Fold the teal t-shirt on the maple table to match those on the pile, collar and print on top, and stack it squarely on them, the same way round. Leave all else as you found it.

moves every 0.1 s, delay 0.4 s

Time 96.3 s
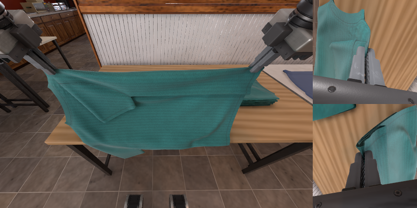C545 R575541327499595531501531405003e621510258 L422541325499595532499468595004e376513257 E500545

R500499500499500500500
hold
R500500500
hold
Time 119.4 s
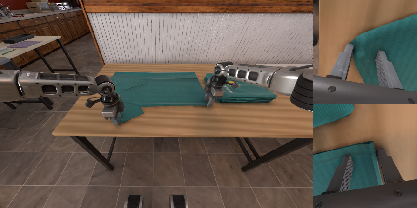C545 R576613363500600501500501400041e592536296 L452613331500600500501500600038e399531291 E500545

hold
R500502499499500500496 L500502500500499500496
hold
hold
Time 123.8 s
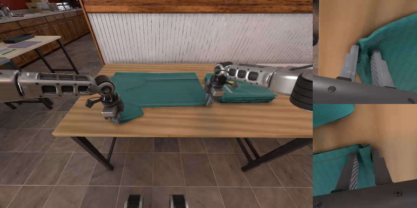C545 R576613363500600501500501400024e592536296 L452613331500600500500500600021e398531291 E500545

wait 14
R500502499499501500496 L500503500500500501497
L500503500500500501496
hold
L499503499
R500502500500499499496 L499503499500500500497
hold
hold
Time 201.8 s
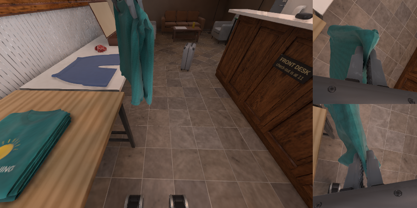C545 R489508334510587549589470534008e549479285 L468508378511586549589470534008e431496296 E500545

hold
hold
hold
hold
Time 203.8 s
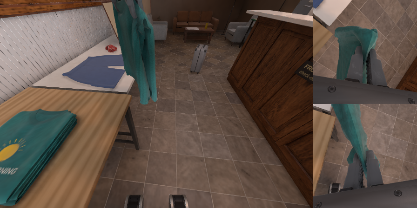C545 R489508334510587549589470534008e549479285 L468508378511586549589470534008e431496296 E500545

L500500499 B510501576
B510501579
B510501581
L500499500 B510501582
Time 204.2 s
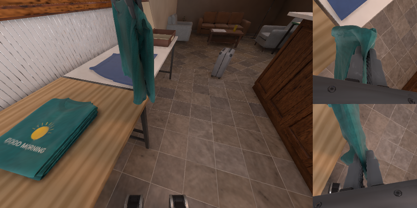C545 R488508334510587549589470534008e547479287 L468508378511586549589470534008e429496295 E500545

R500499499 B510501582
L500500500500499500500 B510500580
L500500500 B510500578
B510501575
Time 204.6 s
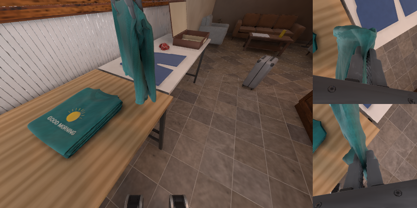C545 R488508334510587549589470534008e549479285 L467508378511586549589470534008e430496296 E500545

B509501570
B508501565
B507500559
B507500553
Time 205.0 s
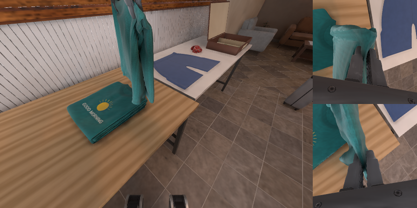C545 R488508334510587549589470534008e548479285 L467508378511586549589470534008e431496296 E500545

L501500500 B506500545
B505500537
R501499500 L502500500 B503500529
B502500520
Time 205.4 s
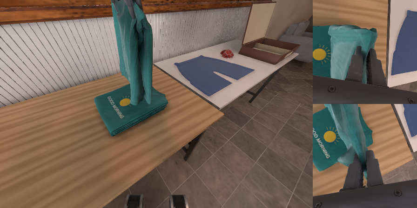C545 R488508334511587549589470533008e549479285 L467508378511586549589470534008e431496296 E500545

B501500511
R501500500 L501500500
hold
hold
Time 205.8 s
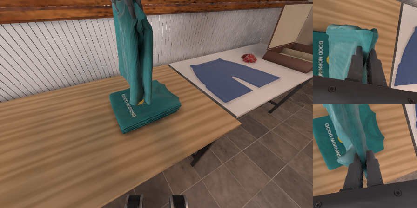C545 R488508334510587549589470534008e549479285 L468508378511586549589470534008e431496296 E500545

hold
hold
hold
hold
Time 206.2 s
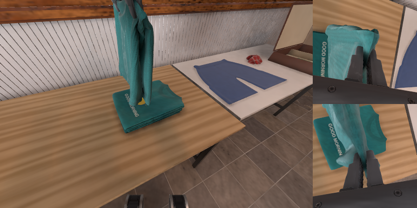C545 R489508334510587549589470533008e549479285 L468508378511586549589470534008e431496296 E500545

hold
hold
hold
hold
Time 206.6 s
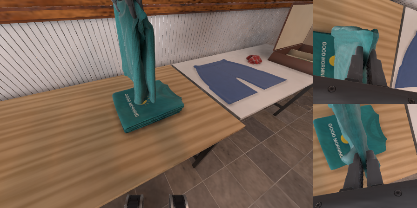C545 R489508334510587549589470534008e549479285 L468508378511586549589470534008e431496296 E500545

hold
hold
hold
hold
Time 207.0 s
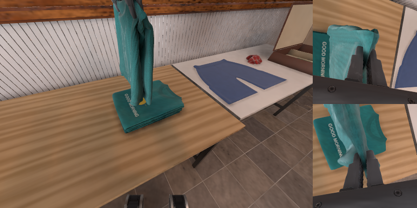C545 R489508334510587549589470534008e549479285 L468508378511586549589470534008e431496296 E500545

hold
hold
hold
hold
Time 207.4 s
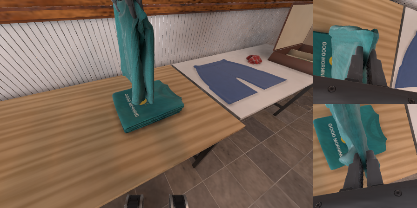C545 R489508334510587549589470534008e549479285 L468508378511586549589470534008e431496296 E500545

hold
hold
hold
hold
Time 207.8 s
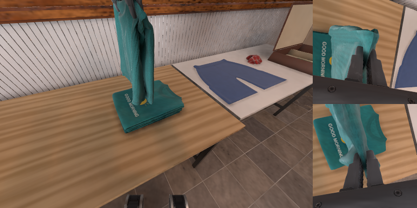C545 R489508334510587549589470534008e549479285 L468508378511586549589470534008e431496296 E500545

hold
hold
hold
hold
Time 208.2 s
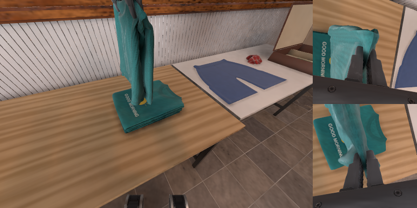C545 R489508334510587549589470534008e549479285 L468508378511586549589470534008e431496296 E500545

R503500501500500499500 L502500501501500499500
R505500503500500498500 L505500502501500498500
R509500505501501497500 L508500504502501496500
R511500506501501496500 L510500506503501495500
R513500506501501495500 L511500507503501495500
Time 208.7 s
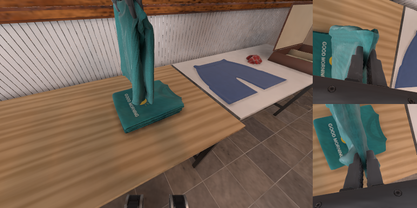C545 R489508334510587549589470534008e549479285 L468508378511586549589470534008e431496296 E500545

R514500507501501494500 L513500507503501494500
R515500507501501494500 L514500507504501494500
R515500507501501494500 L514500507504501494500
R515500507501501494500 L513500507504501494500
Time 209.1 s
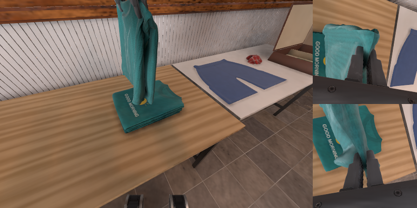C545 R492508336515586550588466532008e550479285 L471508379516584551588464532008e431497297 E500545

R515500507501501494500 L514500507503501493500
R514500508501501494500 L513500508503501493500
R514501508501502494500 L514501508504502494500
R514501508501502494500 L514501508504502494500
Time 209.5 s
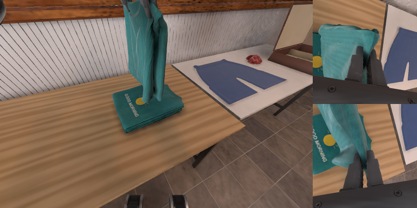C545 R498508339523583550586458530008e551479285 L477508382524580555585455528008e432499298 E500545

R515501507501501494500 L514501508504501494500
R515501507501501494500e503496496 L514501507504501493500
R515501507501501494500e500493493 L515501507504501493500
R513500507501501494500e500495495 L514500507504501494500
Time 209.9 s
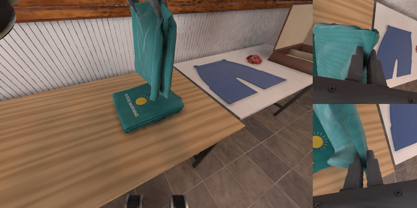C545 R505508342531580551582451528008e552480285 L483508386532575558581446524008e432501299 E500545

R514501507501501494500 L514501508504502494500
R515501508502501494500 L514501508503502494500
R514501508502501495500 L514501508503501494500
R514501507502501495500 L515501507504501494500
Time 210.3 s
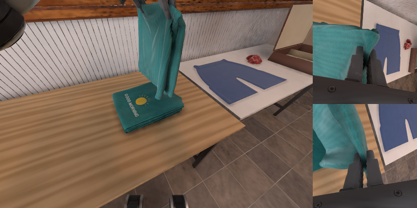C545 R511509346539577551578443526008e553478284 L489509389540568562575437520008e433504300 E500545

R514502507503501495500 L514502508504501494500
R514503507503501495500 L514502508504501494500
R514503507503501495500 L514502508503501494500
R514503507502501495500 L515503508503502494500
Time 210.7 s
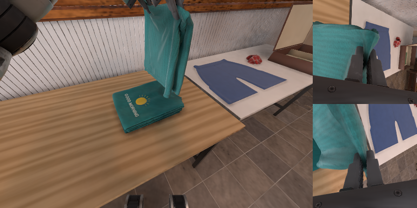C545 R517509349546572552573436524008e554478284 L495509392547561564570430515008e435507302 E500545

R514503507502501495500 L515503508504502493500
R514504508503500495500 L515504508504501494500
R514505508503500495500 L515504508504501494500
R514504507503501495500 L515505508503501494500
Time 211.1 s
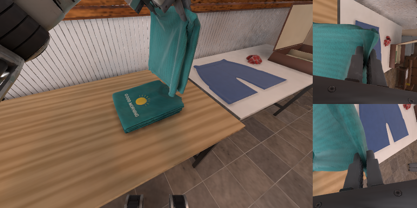C545 R523511352552566554569430520008e556479284 L502510396553553566564424510008e438510303 E500545

R514504507503501495500 L515505508503502494500
R514505507502501495500 L515505508504502494500
R514505507502501495500 L515505508504501494500
R513505507503501496500 L513505507503501494500
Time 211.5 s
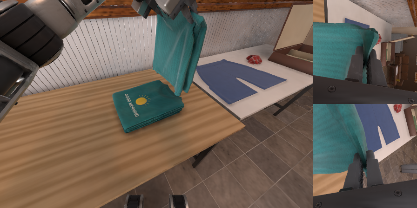C545 R530512356557560556564425517008e559479285 L508512399559545567557418505008e442514304 E500545

R511504506503501496500 L512504506503501495500
R508503504502500497500 L510503505503501496500
R506502503501500498500 L507503504
L503501502
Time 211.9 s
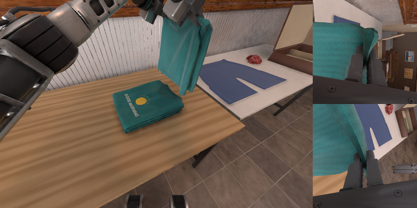C545 R536515359562554557558420513008e561480286 L515514403564536568550413499008e447518305 E500545

R501500500500500499500
L500499500500500499500
hold
hold
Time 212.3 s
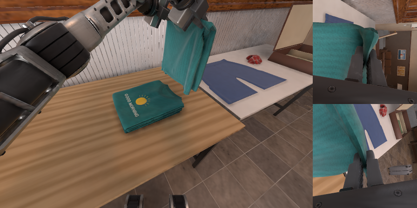C545 R540516361564550558555417510008e562481286 L519516405567531568545411496008e453520305 E500545

hold
hold
hold
hold
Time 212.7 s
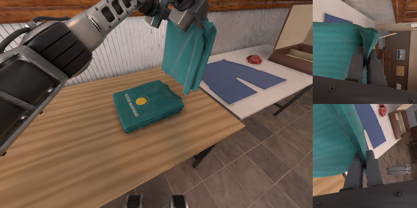C545 R540516361564549558554417511008e562481286 L519516405567530568544410496008e453520305 E500545

hold
hold
hold
hold
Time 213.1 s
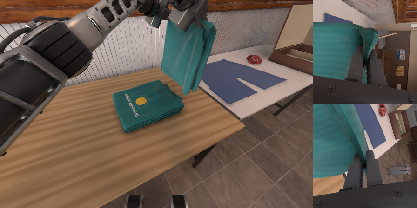C545 R540516361564549558554417511008e562481286 L519516405567530568544410496008e453520305 E500545

hold
hold
hold
hold
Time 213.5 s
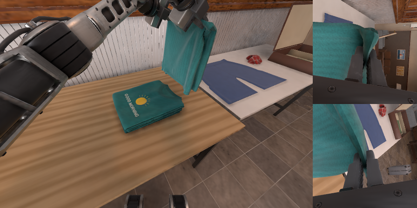C545 R540516361564549558554417511008e562481286 L519516405567530568544410496008e453520305 E500545

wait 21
R500504500 L500504500
R500509500 L500509500
R500515500 L499514500500500501500
R499518499499500501500 L499518500
R499520499 L499520499499500500500
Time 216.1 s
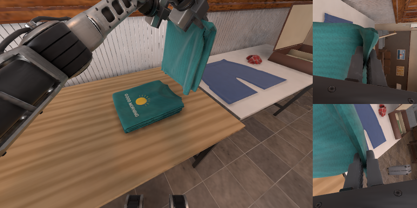C545 R540516361564550558554417511008e562481286 L519516405567530568544410496008e453520305 E500545

R498520499 L498521498499500500500
R498519498 L497520498499500501500
R497518498499500501500 L497517498
R496515498498500502500 L497514498498500501500
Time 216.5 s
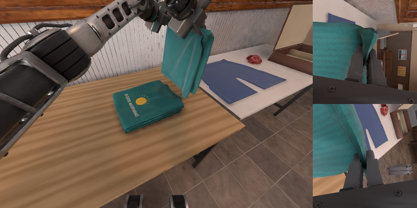C545 R540522361564550558555417511008e563483288 L519522405567531568545411496008e451523306 E500545

R495512497498500502500 L495513497497500502500
R491510495497500502500 L491510495497501503500
R486509493497500503500 L486508494496500504500
R482507491497501504500 L482507492495500505500
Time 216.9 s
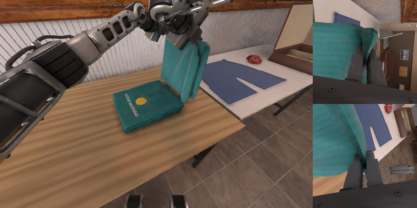C545 R539530360564551558556418512008e563485290 L518530404566533567546411498008e446528306 E500545

R481507490496501504500 L480507491495500505500
R481507491496500504500 L480507491495500504500
R481507491496500504500 L482507491496500504500
R482506491497500504500 L483507491496500505500
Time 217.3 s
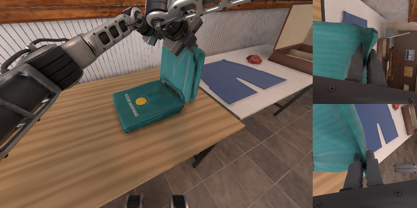C545 R535535358561556555559421515008e561487291 L514535402565539565550413502008e442529306 E500545

R483506491497500504500 L483506491496500505500
R483507491497499504500 L483506491496500504500
R483507492497499504500 L483507492496500504500
R483507492497500504500 L483507492496500504500
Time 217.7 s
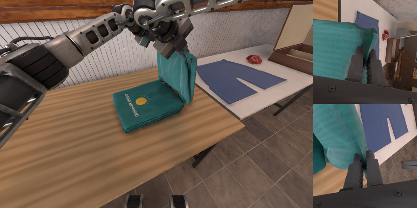C545 R527538354558563552564425519008e557488292 L506538398562548562556418508008e433528305 E500545

R483507491497500504500 L483506491496500504500
R483507491497500504500 L483507491496499505500
R484507491497500504500 L483508492496499505500
R485508492497500504500 L484508492496500504500
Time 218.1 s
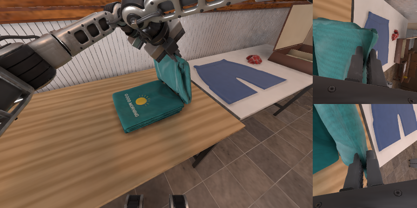C545 R519541351554569549568430523008e554490293 L499541395558556559561422513008e427528304 E500545

R484509492497499504500 L484509492496500504500
R484510492497499504500 L485511492496500504500
R485511492497500503500 L485511493496500504500
R486510493497500503500 L487511493497500504500
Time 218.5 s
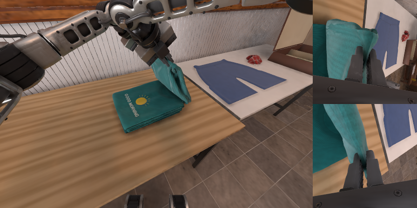C545 R512545347550574546572436525008e550491294 L491544391554563557567427517008e421527303 E500545

R488509494497500503500 L488509494497500503500
R491508495498500503500 L491507495497500503500
R494506497 L493505497498500502500
R497503498 L497503498
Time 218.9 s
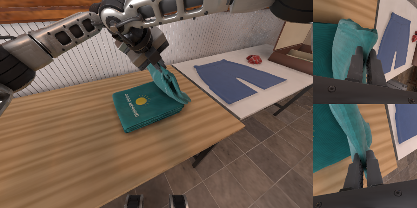C545 R505549344545578543575441528008e547494295 L485549388550569553571432521008e417527301 E500545

hold
hold
hold
hold
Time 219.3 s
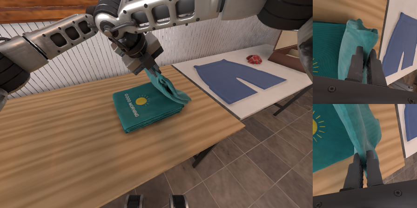C545 R501552341543581540577444530008e545496296 L480552386547572550573436524008e414528300 E500545

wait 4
R498502499499500501500 L498502499499500501500
R495504498 L495505498
R492507496498500501500e493501499 L492508497498499502500
R490510495498500501500 L490510495498500502500
R489512495498500502500 L489511494497500502500
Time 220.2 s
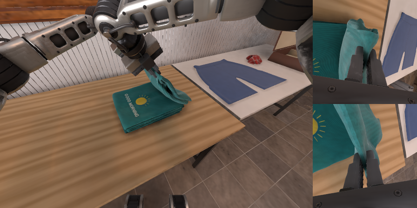C545 R501553341543581541577444530008e545496296 L480552385547573550573436524008e414528300 E500545

R488513494498500503500 L488513494497500502500
R487514493498500503500 L488514494497500503500
R487514493498500502500 L487514493497500503500
R488514494497500502500 L488514494497500502500
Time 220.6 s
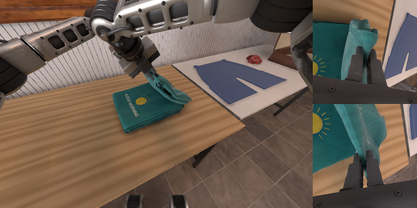C545 R498555340542582539578446531008e542496296 L477555384545575548575438525008e412529299 E500545

R488514494497500502500 L488514494497500502500
R488514494498500502500 L489514494497500503500
R488514494498500502500 L488514494496500503500
R488514494498500503500 L488515494496500502500
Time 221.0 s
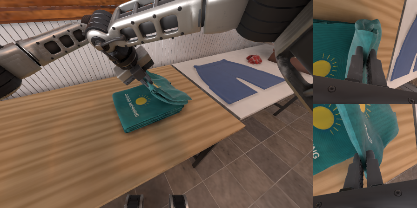C545 R493561337539585536580450533008e539500297 L472561381542579545577442528008e409530298 E500545

R489514494497500503500 L488515494497500502500
R489514494 L488514494497500503500
R488514494498500502500 L488514494497500503500
R488514494498500503500 L489514494497500502500
